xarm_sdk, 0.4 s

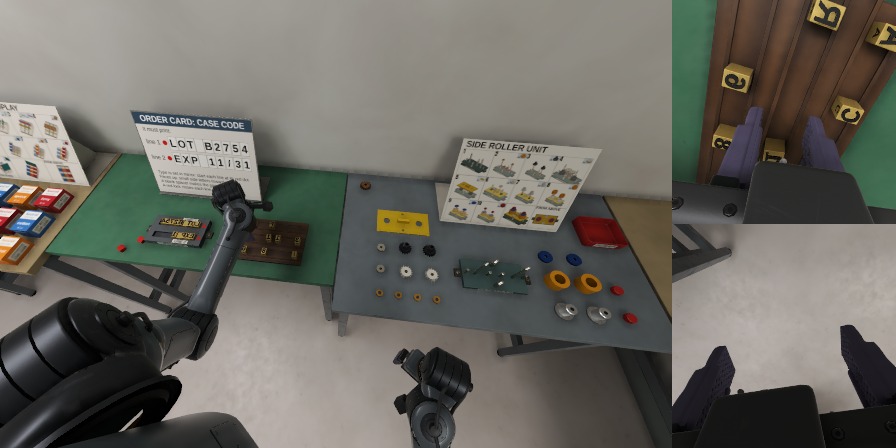R 350 -100 922, 0 0 -100, 0 -100 0, 94. L 330 544 921, 0 0 -100, 74 67 0, 37. Base. Head 42 59. Camera 211 46 1666, 39 35 -85, 67 -74 0
right.set_servo_cartesian([350.1, -100.0, 922.0, 179.9, 0.0, 0.0])
right.set_gripper_position(850)
left.set_servo_cartesian([330.2, 544.1, 920.8, 179.9, 0.0, 132.3])
left.set_gripper_position(334)
base.move(0.0, 0.0, 0.0)
head.move(42.0, 58.5)

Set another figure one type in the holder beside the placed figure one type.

right.set_servo_cartesian([349.8, -100.3, 922.0, 180.0, 0.0, 0.0])
left.set_servo_cartesian([358.9, 510.7, 920.8, 179.9, 0.0, 133.3])
base.move(-0.1, -0.1, 0.0)
head.move(41.9, 58.5)
